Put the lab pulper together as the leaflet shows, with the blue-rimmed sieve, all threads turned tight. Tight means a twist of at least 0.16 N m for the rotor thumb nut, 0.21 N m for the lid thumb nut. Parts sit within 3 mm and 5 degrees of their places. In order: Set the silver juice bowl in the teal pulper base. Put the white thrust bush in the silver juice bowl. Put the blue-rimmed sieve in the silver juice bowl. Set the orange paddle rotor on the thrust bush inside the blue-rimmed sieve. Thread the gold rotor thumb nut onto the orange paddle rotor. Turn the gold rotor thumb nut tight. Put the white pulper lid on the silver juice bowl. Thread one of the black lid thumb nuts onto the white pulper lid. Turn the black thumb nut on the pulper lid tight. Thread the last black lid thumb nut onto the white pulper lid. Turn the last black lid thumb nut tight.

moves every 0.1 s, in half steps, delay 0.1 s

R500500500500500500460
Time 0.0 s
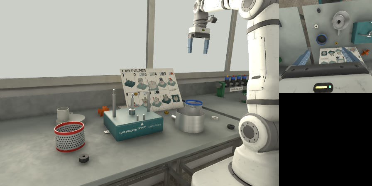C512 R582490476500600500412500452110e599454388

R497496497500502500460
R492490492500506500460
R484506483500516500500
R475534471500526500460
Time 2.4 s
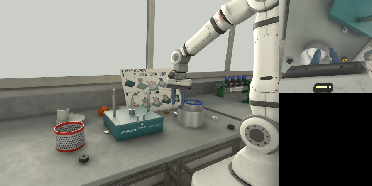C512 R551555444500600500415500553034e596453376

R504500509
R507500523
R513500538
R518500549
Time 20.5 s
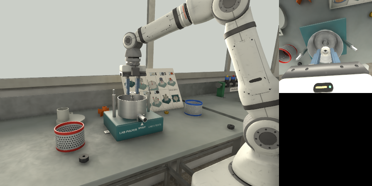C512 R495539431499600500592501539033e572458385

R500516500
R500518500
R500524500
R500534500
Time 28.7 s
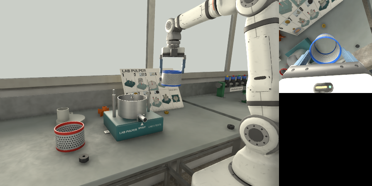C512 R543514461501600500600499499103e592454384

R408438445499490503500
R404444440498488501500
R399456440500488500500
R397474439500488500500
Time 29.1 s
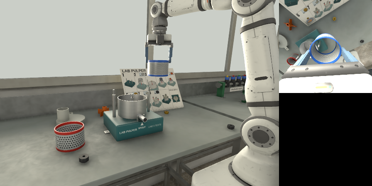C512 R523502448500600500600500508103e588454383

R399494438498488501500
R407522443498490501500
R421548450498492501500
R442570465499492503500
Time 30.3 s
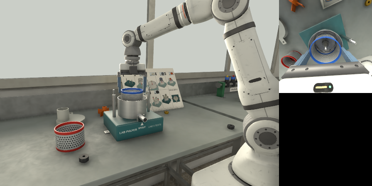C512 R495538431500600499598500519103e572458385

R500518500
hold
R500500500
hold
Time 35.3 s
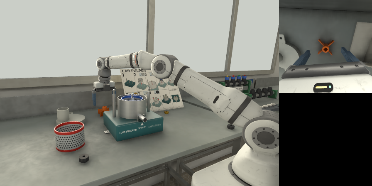C512 R451564476495600507581500559108e530507418

R502536499500500500460
R500534500500500500460
R500520500500500500460
R500506500500500500461
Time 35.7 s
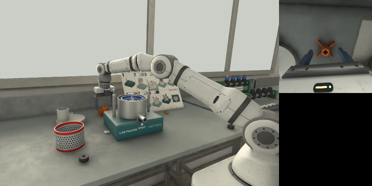C512 R451572476495600507581500559083e530507418

hold
hold
hold
hold
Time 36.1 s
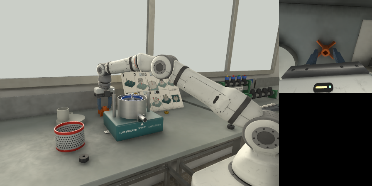C512 R451572476495600507581500559048e530507419

hold
R500500500500500500473
hold
hold
hold
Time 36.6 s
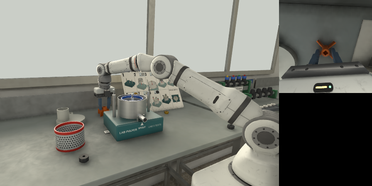C512 R451572476495600507581500559036e530507419

hold
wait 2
R502498499500500500493
R502498499500500500504
hold
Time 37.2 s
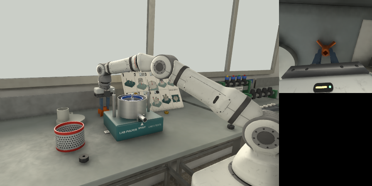C512 R451572476495600507581500559026e530507419

R500500500
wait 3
R499484498
R501466497
R512442486500506500500
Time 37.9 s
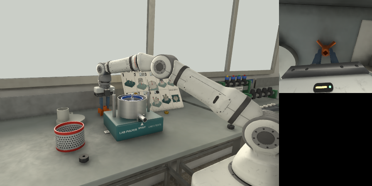C512 R451570476495600507581500559026e530507418

R524422475500512500500
R540406460500518500500
R548400450497524499500
R554400443497526499500
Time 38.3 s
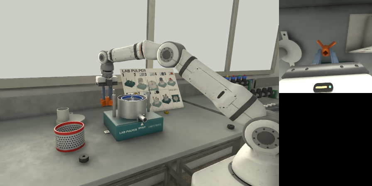C512 R457553469495600508587500550026e535495414

R559404439499528498500
R565410432499532498500
R568416429500534500500
R574432424500536500500
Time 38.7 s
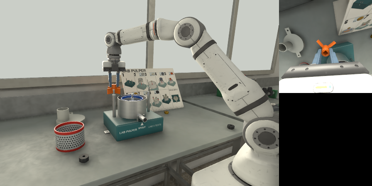C512 R471533456497600508596501529026e548476403

R578450418499540498500
R580472415499540498500
R577492420499538498500
R560512441499528498500
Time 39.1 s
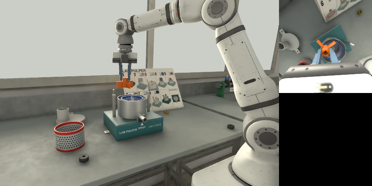C512 R488524438499600508600501500026e566462389

R535526464500518500500
R515526483
R506514493499504498500
hold
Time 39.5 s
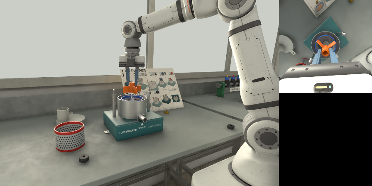C512 R495528431501600508599500488026e575457382

R498502501500500500500
hold
hold
hold
hold
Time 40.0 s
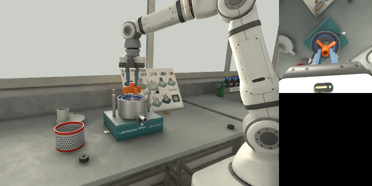C512 R495529431501600508599500488026e575457382

hold
R500512500
R500524500
R500528500
R500522500
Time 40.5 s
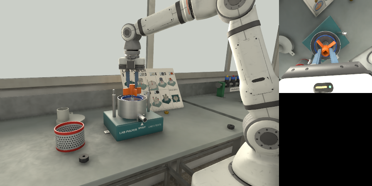C512 R495531431501600508599500488026e574457382

R502518499
R502518499
R500512500
hold
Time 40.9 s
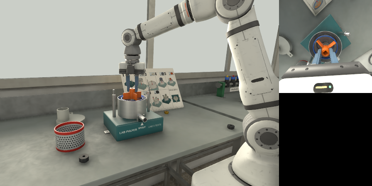C512 R495536431501600508599500488026e574458383

hold
hold
hold
R500510500
R500524500
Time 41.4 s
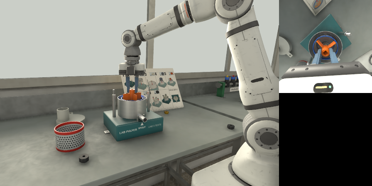C512 R495536431501600508599500488026e573458383

R500534500
R502536499
R500530500
R500524500
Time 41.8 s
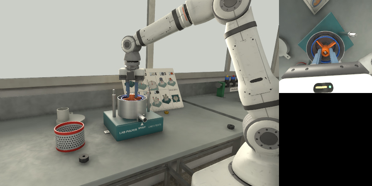C512 R495543431501600508599500488026e572458384

R500512500
hold
hold
R500500500500500500510
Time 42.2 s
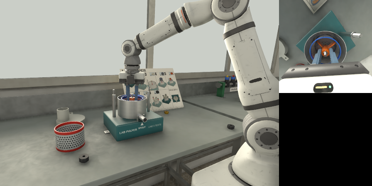C512 R495546431501600508599500488026e571459384

hold
hold
hold
hold
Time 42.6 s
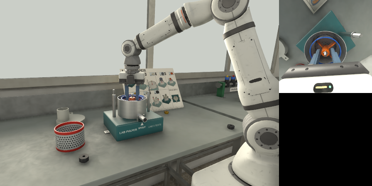C512 R495546431501600508599500488036e571459384

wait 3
R500488500500500500512
R500472500
R502450506
R504434516
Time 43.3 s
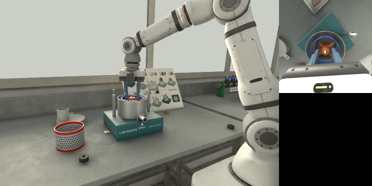C512 R495542431501600508599500488047e572458384

R510436539498498501500
R516450565
R529480585497498499500
R543506593497498499500
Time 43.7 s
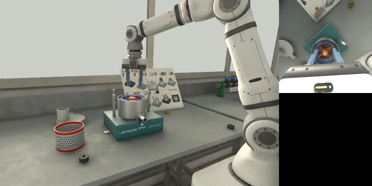C512 R498530442500600507599501489048e573458386

R556532589496498502500
R568546580
R574556569497498499500
R576562564497498499500
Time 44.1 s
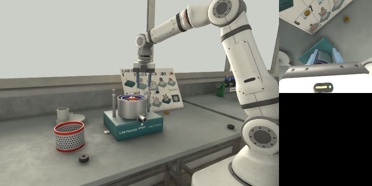C512 R510537461500600505600501490048e574460393

R578566558
R583566554498500501500
R582566551496498500500
R580568551
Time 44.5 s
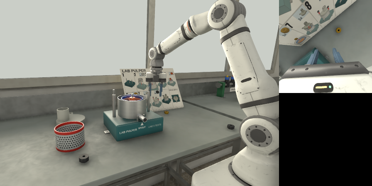C512 R527552473500600502600501491048e578461400

R576568547498498501500
R566566540
R546558528
R526548515499500498500
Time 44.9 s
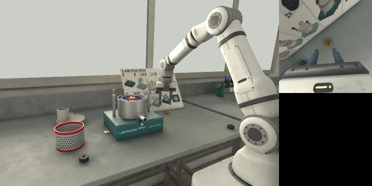C512 R543567483499600500600501493048e580464410

R511530506
R503514503
hold
hold
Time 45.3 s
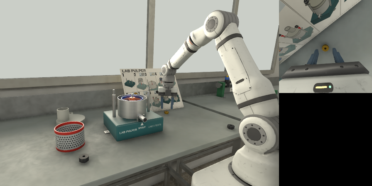C512 R545572485500600500600500493048e580467414

R500500500
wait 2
R500514500
R501528502
R499534503
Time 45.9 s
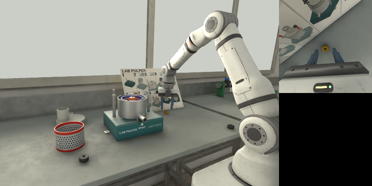C512 R545574485500600500600500493048e580467414

R500530500
R499518498
R500506500
hold
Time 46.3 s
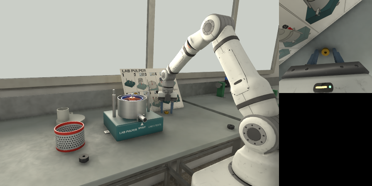C512 R545580485500600500600500493048e578469417

hold
R500500500500500500474
hold
hold
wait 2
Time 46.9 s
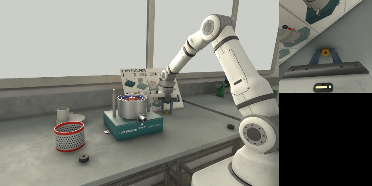C512 R545580485500600500600500493034e578469417

hold
hold
R500498500500500500492
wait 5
R500486500
R497470497500498500500
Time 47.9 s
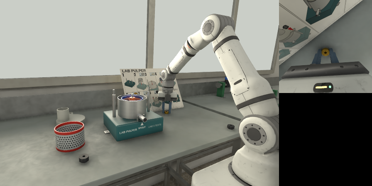C512 R545580485500600500600500493027e578469417

R483452490500494500500
R466436481500488500500
R445426471500480500500
R429424460500472500500
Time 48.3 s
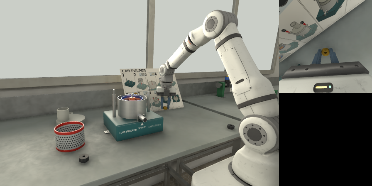C512 R541570483500600500600500497027e579466412

R420426453500470500500
R418428449500468500500
R420432442498466501500
R421434435498466501500
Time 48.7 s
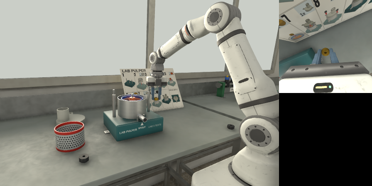C512 R525554473500600501598500519027e576463403

R425438429500466500500
R430442421501464502500
R437450411499462503500
R443458405498462501500
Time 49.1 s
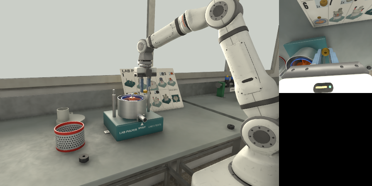C512 R508540457500600501589500545027e573460395

R449468404500464500500
R455480408500468500500
R470498432500476500500
R481516460498486501500
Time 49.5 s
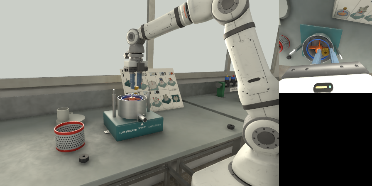C512 R497533437500600501574499567027e573458386

R492518482498494501500
R497512493
hold
R500502500
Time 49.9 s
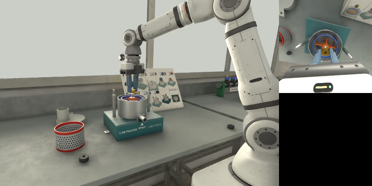C512 R495536431500600501569500572027e573458384

hold
hold
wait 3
R500502500499498498500
R500506500
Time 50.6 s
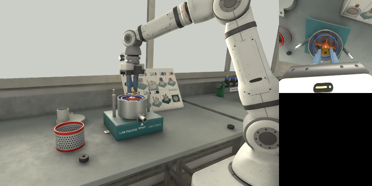C512 R495536431500600500569500572027e573458384

R500510500
R500512500
R500508500
hold
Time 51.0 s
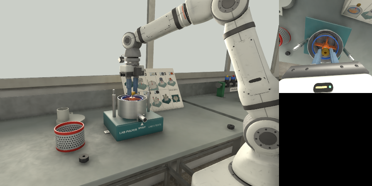C512 R495539431500600500569500573027e572459385

hold
R502504499
R500510500
R500510500
R500508500500508500500
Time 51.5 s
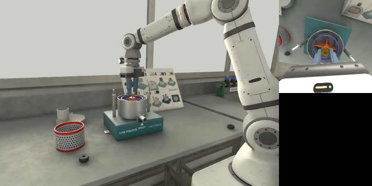C512 R495540431500600500569500573027e572459385

R500502500500546500500
R500504500500588500500
R500504500500608500500
R500504500502612499500
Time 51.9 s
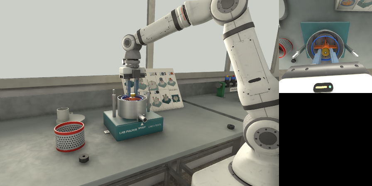C512 R495541431500600500589500546027e571459385

R500504500502612499500
R500504500500612500500
R500504500500612500500
R500504500502612499500
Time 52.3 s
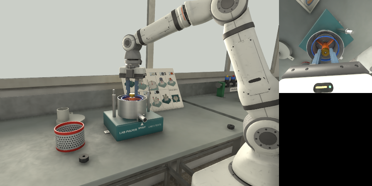C512 R495541431500600500594500465027e571459385

R500504500502612499500
R500504500500612500500
R500504500500612500500
R498504501502614499500
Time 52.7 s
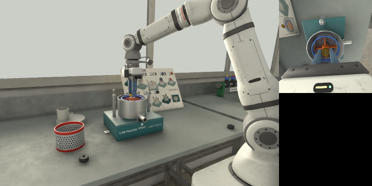C512 R495541431500600500538500407027e571459385

R498504501502614499500
R498504501502612499500
R498504501502612499500
R498504501502612499500
